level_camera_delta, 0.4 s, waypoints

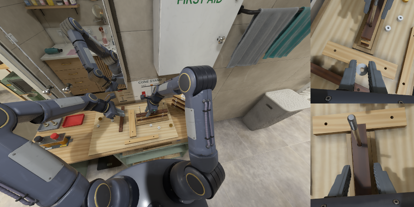R -62 634 446, -41 91 -9, -21 0 98, 38. L -218 570 397, 51 82 26, 45 0 -89, 19. Base. Camera 743, 0 76 65, 100 0 0

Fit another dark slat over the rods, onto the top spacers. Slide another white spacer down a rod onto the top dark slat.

R503477492500501500500 L575448521500500500492 B500500500
